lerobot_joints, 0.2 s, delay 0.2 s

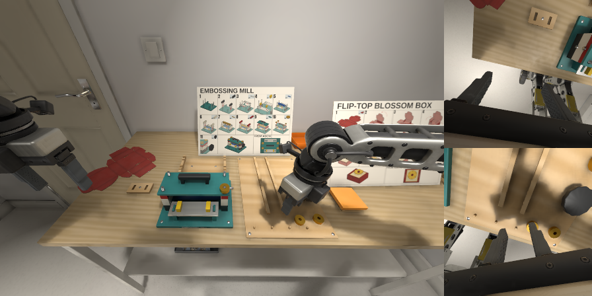R joints 98 54 -103 126 -91 81 39, 350 -188 75, 1 0 -100, 53 -85 0, 38. L joints 105 81 -85 123 102 -105 44, 328 335 191, 0 0 -100, 1 -100 0, 87. Torso joints 355. Base. Head 0 37. Camera 127 0 437, 80 0 -61, 0 -100 0
{"right_j1.pos": 97.7, "right_j2.pos": 54.4, "right_j3.pos": -103.3, "right_j4.pos": 126.1, "right_j5.pos": -90.7, "right_j6.pos": 81.4, "right_j7.pos": 39.3, "right_grip.pos": 35, "left_j1.pos": 104.7, "left_j2.pos": 81.0, "left_j3.pos": -85.3, "left_j4.pos": 123.0, "left_j5.pos": 102.5, "left_j6.pos": -104.5, "left_j7.pos": 44.1, "left_grip.pos": 79, "t1.pos": 355.4, "forward.pos": 0.0, "left.pos": 0.0, "turn_left.pos": 0.0, "pan.pos": -0.1, "tilt.pos": 37.3}

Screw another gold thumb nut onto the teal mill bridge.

{"right_j1.pos": 94.8, "right_j2.pos": 61.8, "right_j3.pos": -106.0, "right_j4.pos": 127.4, "right_j5.pos": -95.6, "right_j6.pos": 79.3, "right_j7.pos": 21.9, "right_grip.pos": 35, "left_j1.pos": 104.7, "left_j2.pos": 81.0, "left_j3.pos": -85.3, "left_j4.pos": 123.0, "left_j5.pos": 102.5, "left_j6.pos": -104.5, "left_j7.pos": 44.1, "left_grip.pos": 79, "t1.pos": 355.5, "forward.pos": 0.0, "left.pos": 0.0, "turn_left.pos": 0.0, "pan.pos": -0.2, "tilt.pos": 37.3}
